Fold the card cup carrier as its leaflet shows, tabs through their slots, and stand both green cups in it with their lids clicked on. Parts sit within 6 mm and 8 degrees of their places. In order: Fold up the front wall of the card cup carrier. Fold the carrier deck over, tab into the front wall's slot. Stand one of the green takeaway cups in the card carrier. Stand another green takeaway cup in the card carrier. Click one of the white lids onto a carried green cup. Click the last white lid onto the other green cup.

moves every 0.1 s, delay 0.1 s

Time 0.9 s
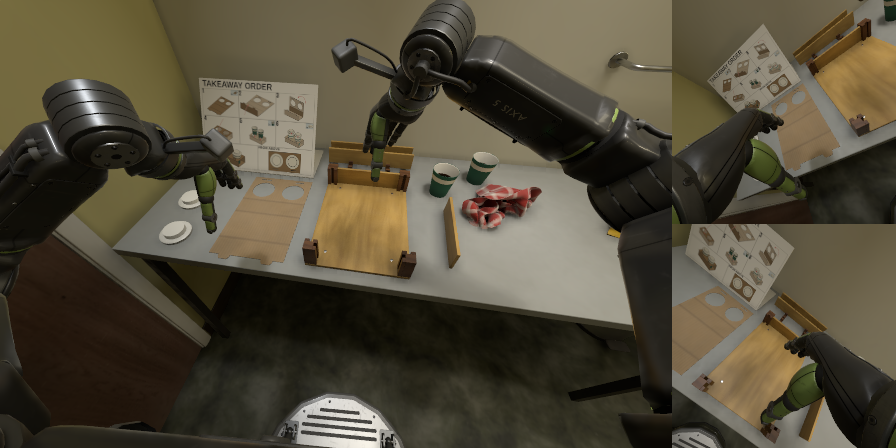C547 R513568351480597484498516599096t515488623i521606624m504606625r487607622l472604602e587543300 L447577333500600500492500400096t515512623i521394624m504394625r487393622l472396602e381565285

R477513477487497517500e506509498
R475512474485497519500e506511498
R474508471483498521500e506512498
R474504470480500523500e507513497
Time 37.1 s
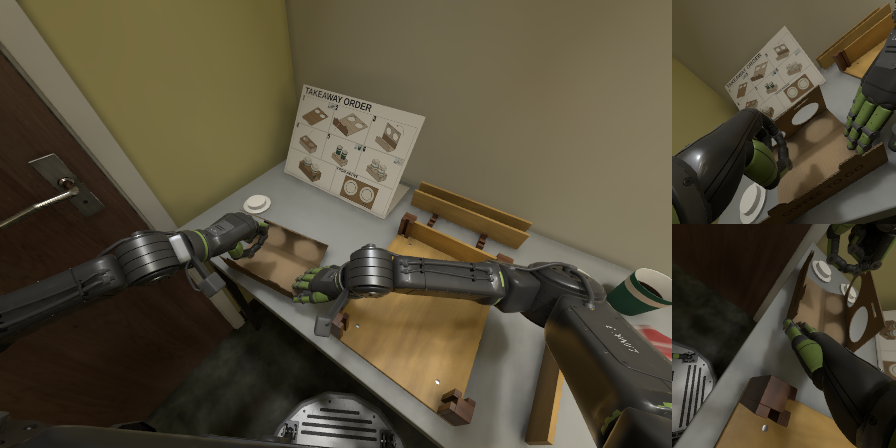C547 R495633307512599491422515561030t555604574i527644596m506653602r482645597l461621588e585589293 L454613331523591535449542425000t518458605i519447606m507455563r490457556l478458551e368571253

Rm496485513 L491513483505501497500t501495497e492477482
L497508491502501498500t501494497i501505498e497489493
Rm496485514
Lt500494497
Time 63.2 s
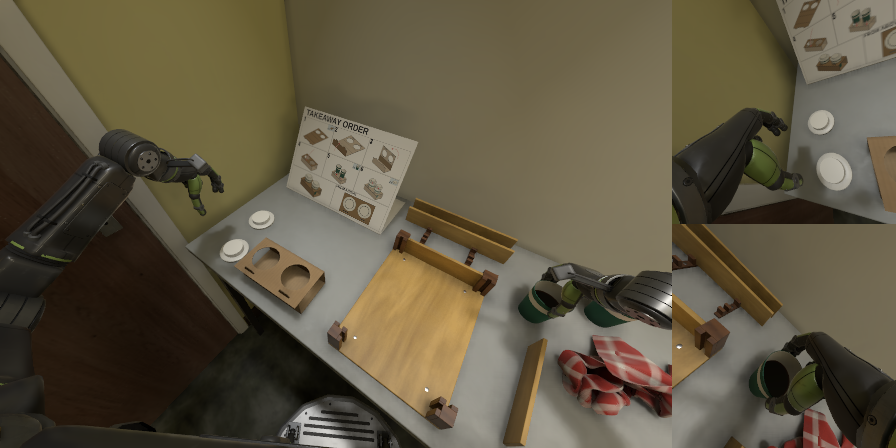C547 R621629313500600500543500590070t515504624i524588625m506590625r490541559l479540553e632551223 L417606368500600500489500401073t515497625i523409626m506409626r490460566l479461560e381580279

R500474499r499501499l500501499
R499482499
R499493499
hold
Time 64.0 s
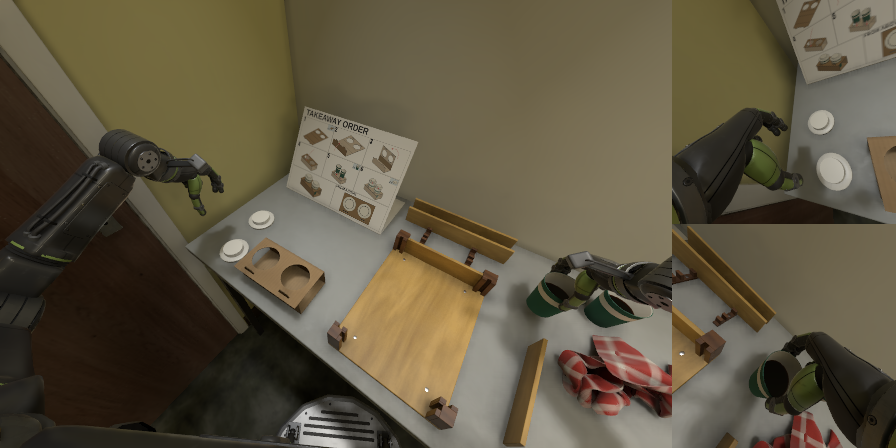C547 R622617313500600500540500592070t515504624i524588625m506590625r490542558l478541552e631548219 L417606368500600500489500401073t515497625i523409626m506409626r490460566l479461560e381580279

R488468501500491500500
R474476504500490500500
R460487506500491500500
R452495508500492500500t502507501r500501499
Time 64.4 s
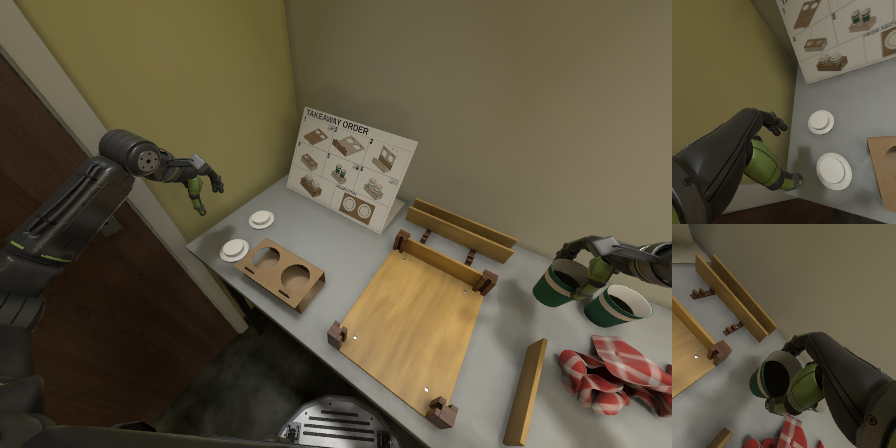C547 R613608315500600500529500596070t515504624i524588625m506590625r490542558l478541552e631548220 L417606368500600500489500401073t515497625i523409626m506409626r490460566l479461560e381580279

R450498509500493500500
R449499508500493500500
R449498508500493501500
R449498508501493501500
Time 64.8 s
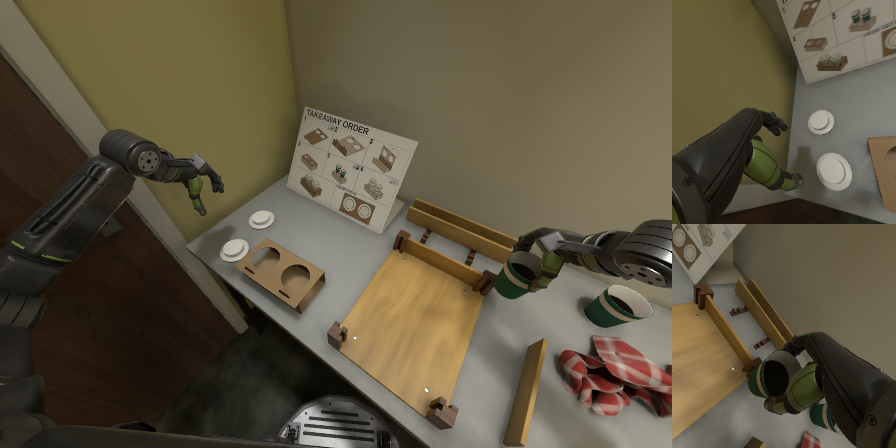C547 R589608319500600500517500599070t516504625i524588625m506590625r490542557l478541552e632556233 L417606368500600500489500401073t515497625i523409626m506409626r490460566l479461560e382580279

R449498508501492500500t499508500
R449499508500492500500e489517546
R449499509500493500500
R449498508500493500500
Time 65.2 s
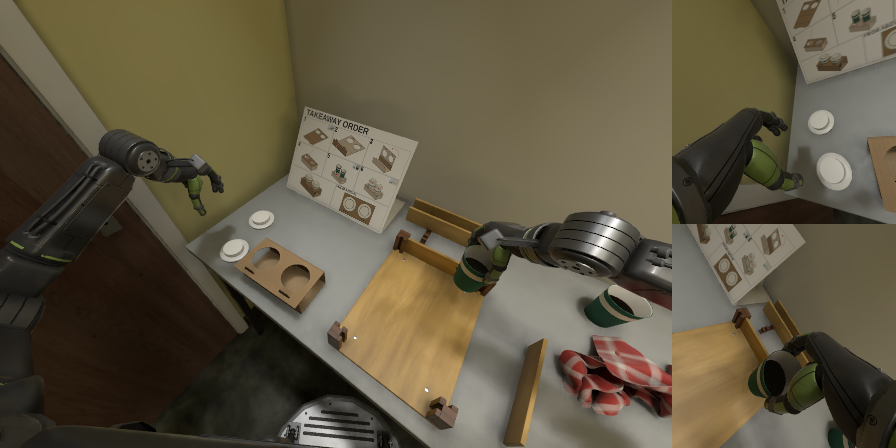C547 R566607323500600500505500600070t515504625i524589625m506590625r490542557l478541552e628563253 L417606368500600500489500401073t515497625i523409626m506409626r490460566l479461560e382580279

R449498507500492500500
R450498508500492500500
R450499508500493500500
R450499508500493500500e467509543
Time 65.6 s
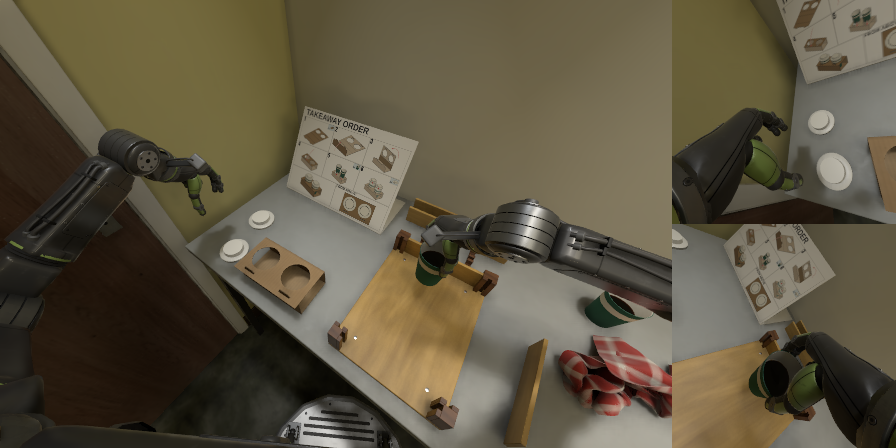C547 R544607327500600500494500600070t515504625i524589625m506590625r490542557l478541552e616571273 L417606368500600500489500401073t515497625i523409626m506409626r490460566l479461560e382580278

R450498508500492501500e465505539
R450498508501492501500e464505535
R450499508501493500500e461505533
R451498508500493500500e459504530
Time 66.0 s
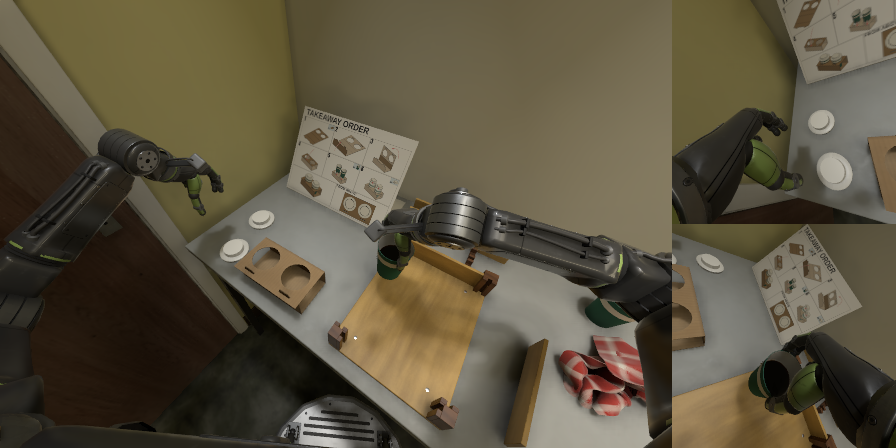C547 R524607331500600500484500599070t515504625i524589625m506590625r490542557l478541552e600573289 L417606368500600500489500401073t515497625i523409626m506409626r490460566l479461560e382580278

R450498508500493500500e458502527
R451499508501493501500e458500523
R451498508501492501500
R451498508501492501500
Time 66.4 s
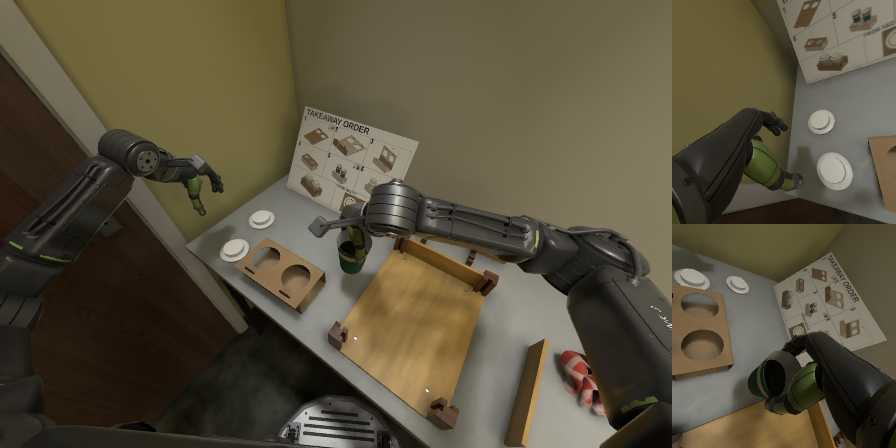C548 R502607335500600500473500596070t515504625i524589625m506590625r490542557l478541552e582573300 L417606368500600500489500401073t515497625i523409626m506409626r490460566l479461560e382580278

R450498508501493501500
R451498508500493500500
R451498508500492500500
R451498508501493501500e455492507
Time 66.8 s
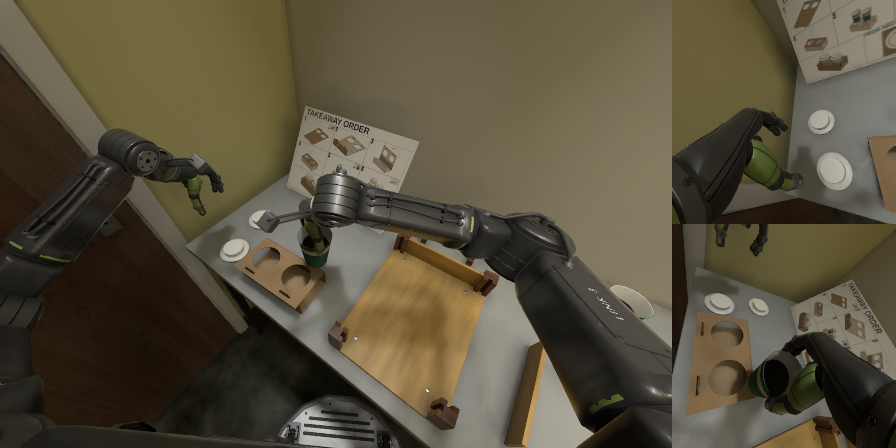C548 R480607339500600500462501592070t515504625i524589625m506590625r490542557l478541552e562573305 L417606368500600500489500401073t515497625i523409626m506409626r490460566l479461560e382580278

R451498508501493501500e456484506
R452498508501493501500e457474505
R455500507500493501500e460472502
R469503505501493501500e472479500
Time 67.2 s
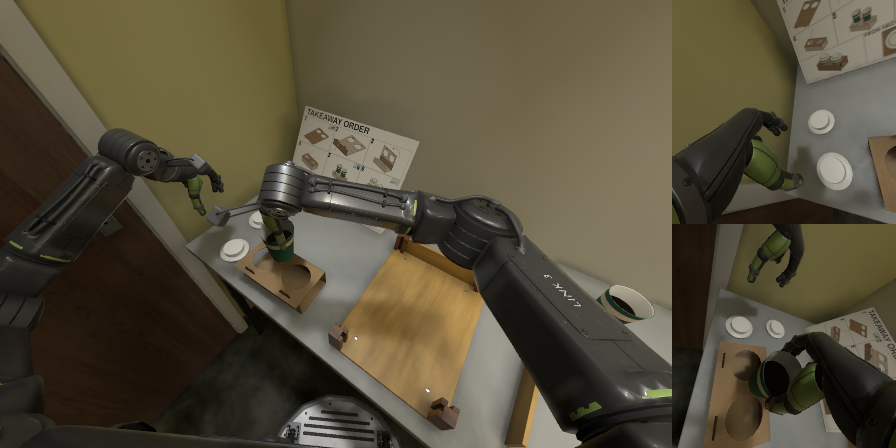C548 R455607343500600499451501587070t515504625i524589625m506590625r490542557l478541552e544563307 L417606368500600500489500401073t515497625i523409626m506409626r490460566l479461560e382580278

R485507503501495501500e485492499
R497505501500497501500
hold
hold
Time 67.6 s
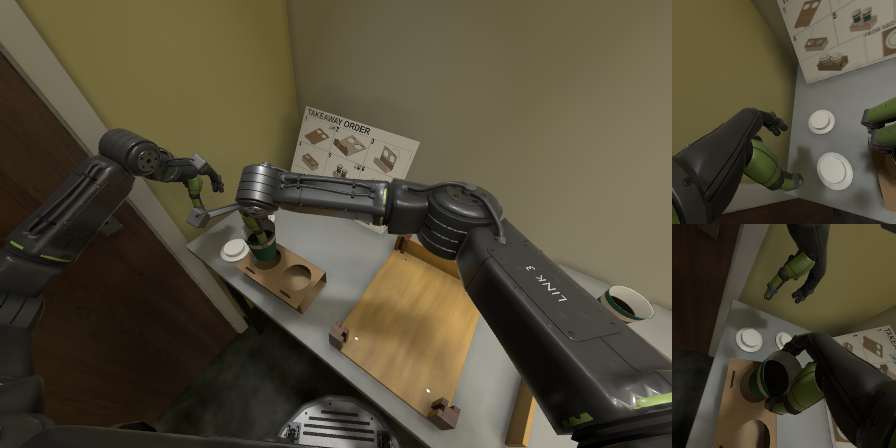C548 R451610344500600500446500584070t515504625i524589625m506590625r490542557l478541552e541561306 L417606368500600500489500401073t515497625i523409626m506409626r490460566l479461560e382580278

Rt502507500
hold
hold
hold
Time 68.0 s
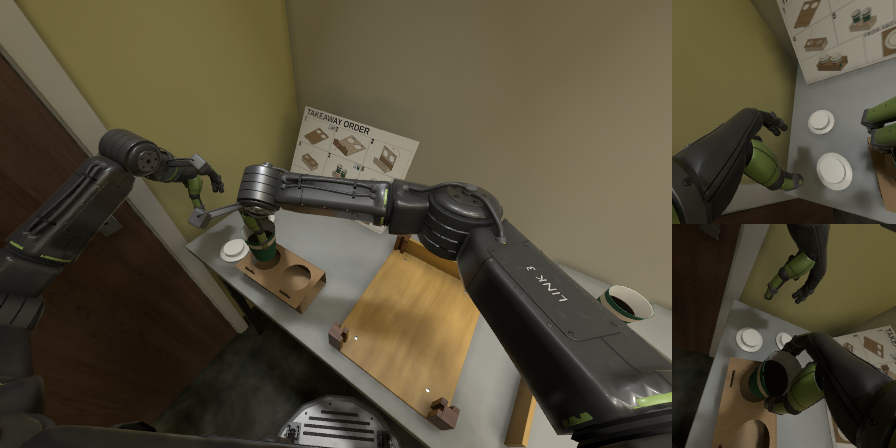C548 R451610344500600500446500584070t516504624i524589625m506590625r490542557l478541552e541561306 L417606368500600500489500401073t515497625i523409626m506409626r490460566l479461560e382580278

R502498498t499507500
hold
hold
hold
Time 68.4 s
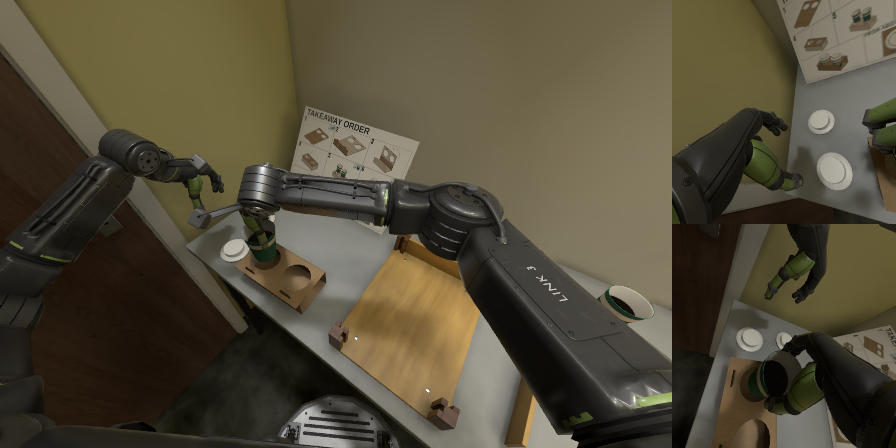C548 R451610344500600500446500584070t516504624i524589625m506590625r490542557l478541552e541561306 L417606368500600500489500401073t515497625i523409626m506409626r490460566l479461560e382580278

hold
hold
hold
hold
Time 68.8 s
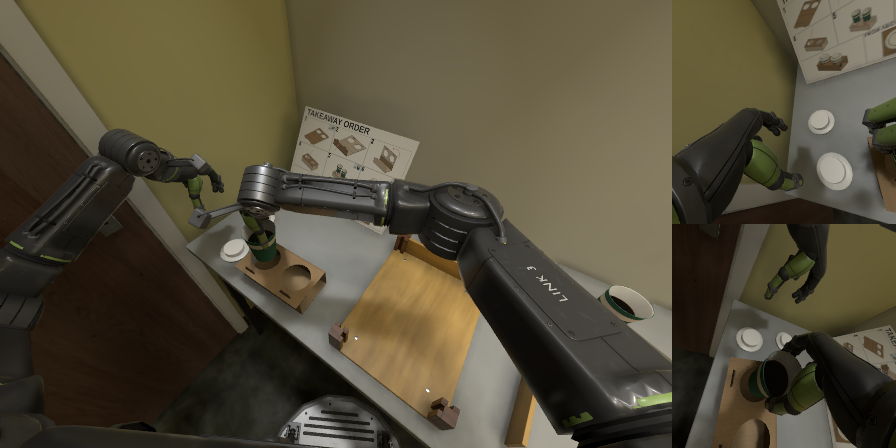C548 R451610344500600500446500584070t515504624i524589625m506590625r490542557l478541552e541561306 L417606368500600500489500401073t515497625i523409626m506409626r490460566l479461560e382580278

hold
hold
hold
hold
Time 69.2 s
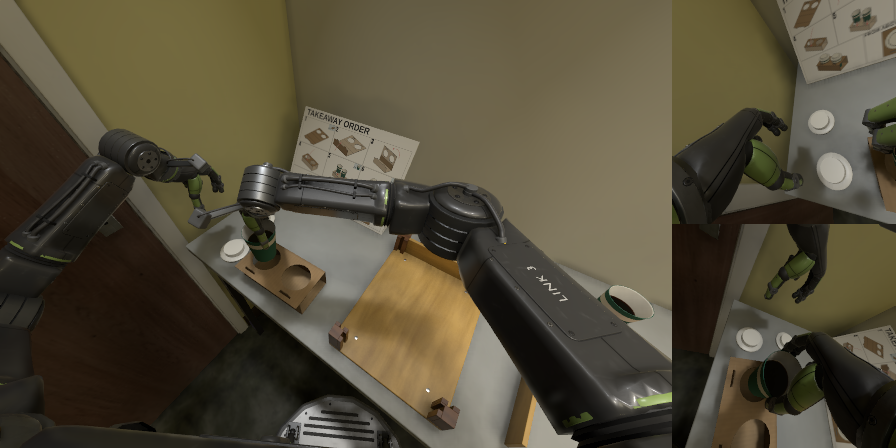C548 R451610344500600500446500584070t515504624i524589625m506590625r490542557l478541552e541561306 L417606368500600500489500401073t515497625i523409626m506409626r490460566l479461560e382580278

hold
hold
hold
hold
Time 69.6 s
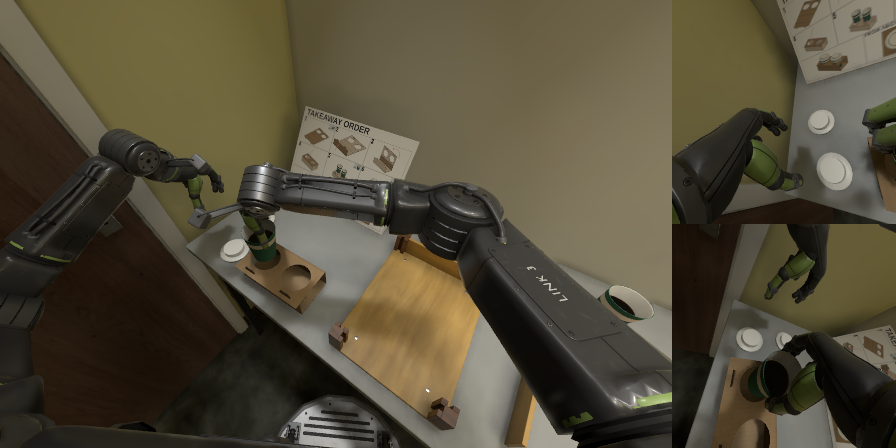C548 R451610344500600500446500584070t515504624i524589625m506590625r490542557l478541552e541561306 L417606368500600500489500401073t515497625i523409626m506409626r490460566l479461560e382580278

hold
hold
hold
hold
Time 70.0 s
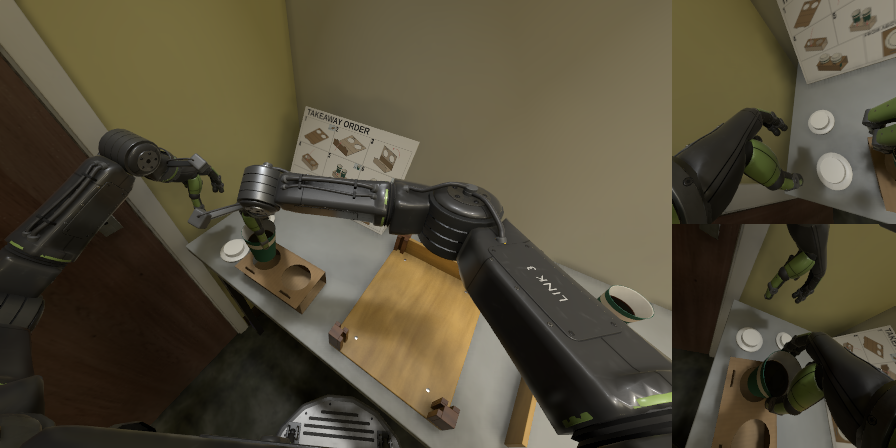C548 R451610344500600500446500584070t515504624i524588625m506590625r490542557l478541552e541561306 L417606368500600500489500401073t515497625i523409626m506409626r490460566l479461560e382580278

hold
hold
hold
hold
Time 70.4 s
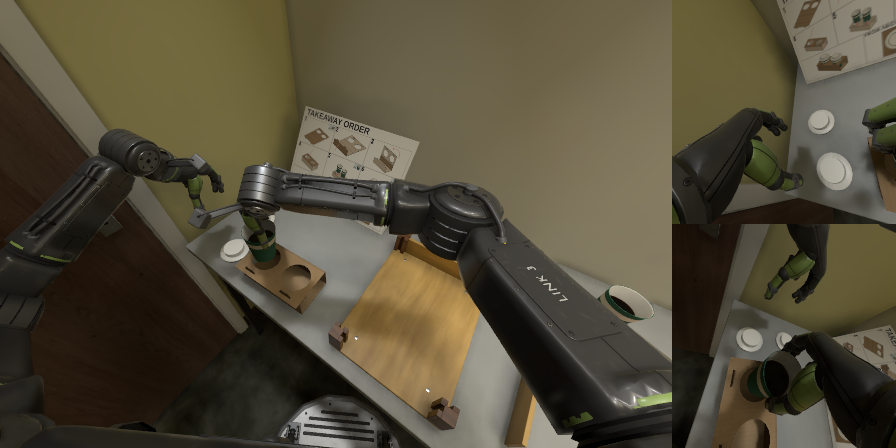C548 R451610344500600500446500584070t515504624i524588625m506590625r490542557l478541552e541561306 L417606368500600500489500401073t515497625i523409626m506409626r490460566l479461560e382580278

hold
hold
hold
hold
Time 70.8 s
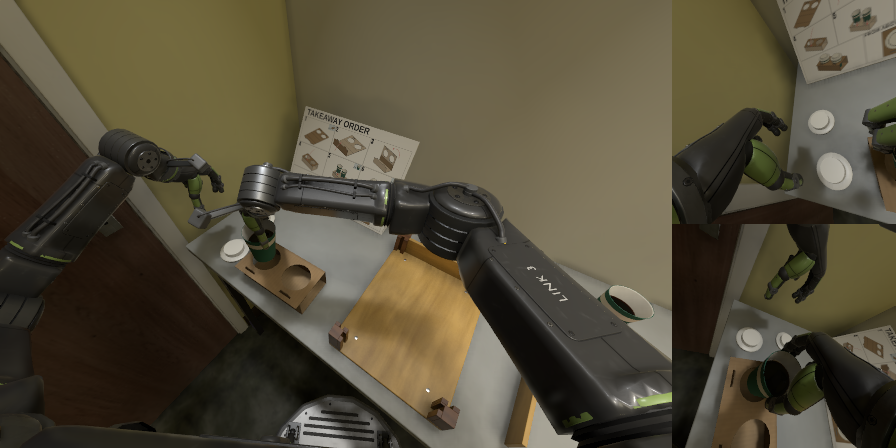C548 R451610344500600500446500584070t515504624i524588625m506590625r490542557l478541552e541561306 L417606368500600500489500401073t515497625i523409626m506409626r490460566l479461560e382580278

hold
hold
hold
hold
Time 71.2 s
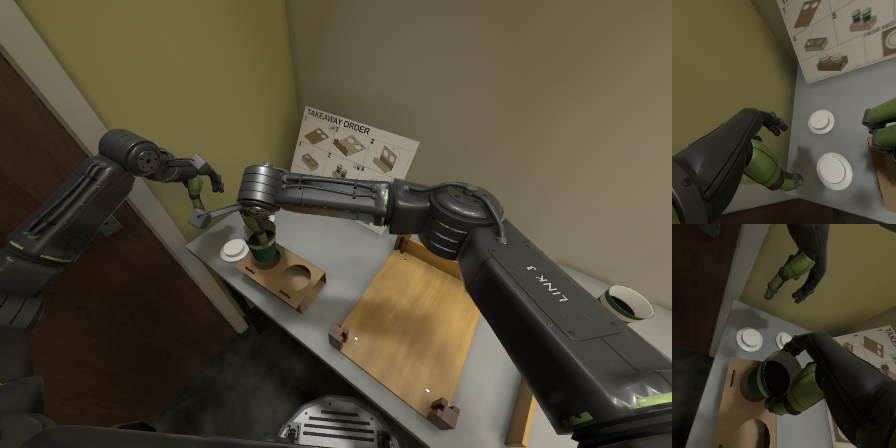C548 R451610344500600500446500584070t515504624i524588625m506590625r490542557l478541552e541561306 L417606368500600500489500401073t515497625i523409626m506409626r490460566l479461560e382580278

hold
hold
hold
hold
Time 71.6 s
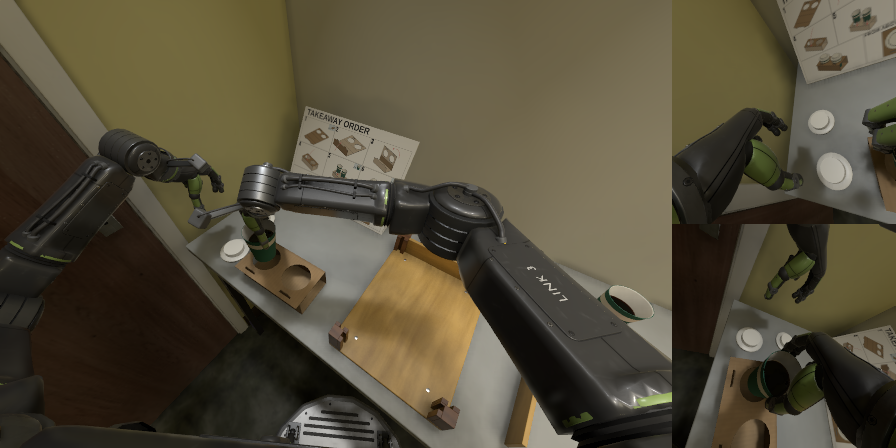C548 R451610344500600500446500584070t515504624i524588625m506590625r490542557l478541552e541561306 L417606368500600500489500401073t515497625i523409626m506409626r490460566l479461560e382580278

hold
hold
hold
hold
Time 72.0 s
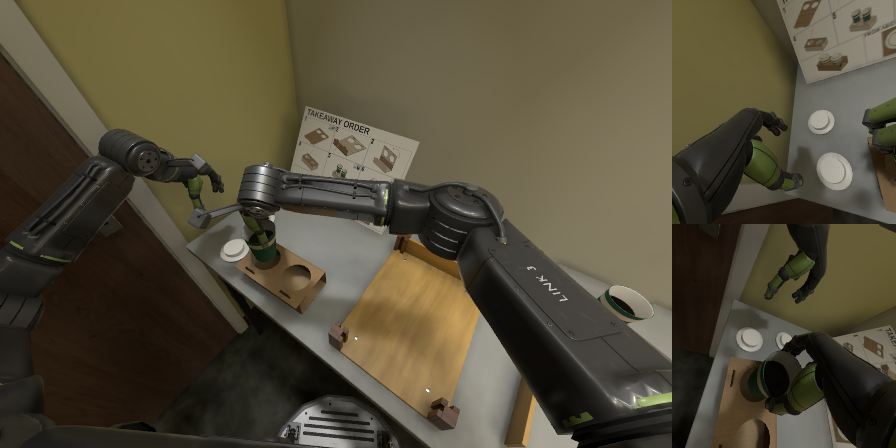C548 R451610344500600500446500584070t515504624i524588625m506590625r490542557l478541552e541561306 L417606368500600500489500401073t515497625i523409626m506409626r490460566l479461560e382580278

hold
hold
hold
Rt501508500
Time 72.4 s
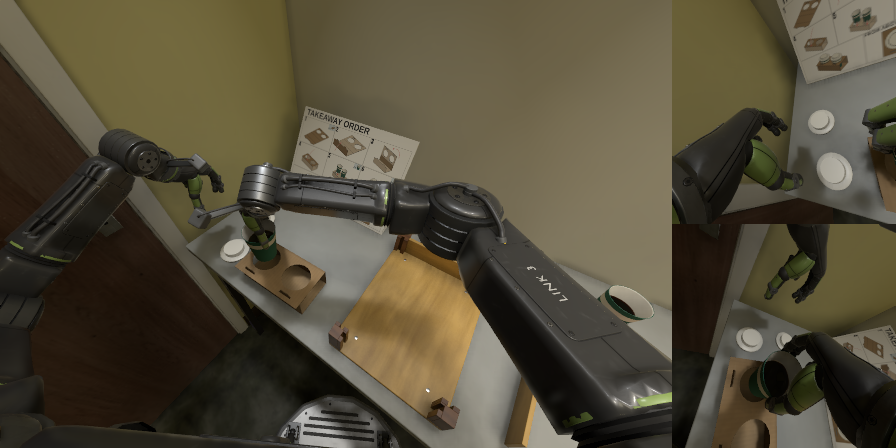C548 R451610344500600500446500584070t515504624i524588625m506590625r490542557l478541552e541561306 L417606368500600500489500401073t515497625i523409626m506409626r490460566l479461560e382580278

hold
hold
hold
hold
